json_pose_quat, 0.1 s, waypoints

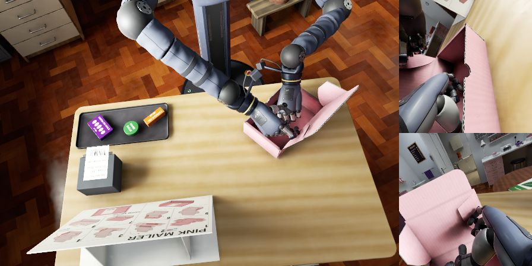R 648 36 136, 3 86 -50, 100 -4 0, 28, tips 16 17 107, 16 76 107, 6 43 74, -10 40 66, -22 39 59. L 569 67 0, 16 20 -97, -81 58 -2, 28, tips 16 -17 107, 16 -77 107, 7 -43 75, -10 -40 66, -22 -39 59. Camera 1003 -280 943, -45 4 -89, 28 95 -10
{"right": {"position": [0.648, 0.036, 0.136], "rotation": [0.347, -0.624, -0.602, -0.359], "gripper": 0.028, "thumb": [0.016, 0.017, 0.107], "index": [0.016, 0.076, 0.107], "middle": [0.006, 0.043, 0.074], "ring": [-0.010, 0.040, 0.066], "little": [-0.022, 0.039, 0.059]}, "left": {"position": [0.569, 0.067, 0.000], "rotation": [0.120, -0.453, 0.882, 0.051], "gripper": 0.028, "thumb": [0.016, -0.017, 0.107], "index": [0.016, -0.077, 0.107], "middle": [0.007, -0.043, 0.075], "ring": [-0.010, -0.040, 0.066], "little": [-0.022, -0.039, 0.059]}}

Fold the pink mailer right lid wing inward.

{"right": {"position": [0.649, 0.035, 0.136], "rotation": [0.349, -0.621, -0.605, -0.355], "gripper": 0.030, "thumb": [0.016, 0.017, 0.106], "index": [0.015, 0.079, 0.107], "little": [-0.022, 0.040, 0.059]}, "left": {"position": [0.568, 0.068, -0.024], "rotation": [0.115, -0.457, 0.880, 0.059], "gripper": 0.035, "thumb": [0.024, -0.012, 0.108], "index": [0.015, -0.082, 0.110], "middle": [0.006, -0.043, 0.075], "little": [-0.021, -0.039, 0.059]}}
